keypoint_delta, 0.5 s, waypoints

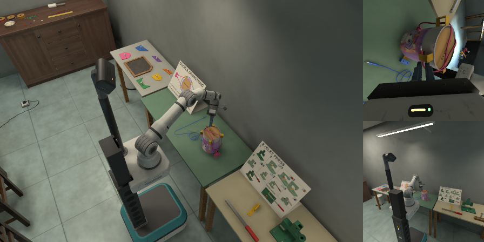R 197 1546 1296, -17 71 -68, -18 -70 -69, 8. Base. Camera 1718, -1 76 66, 100 2 0

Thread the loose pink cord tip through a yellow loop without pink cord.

R520472510507517525504516514 B500500500
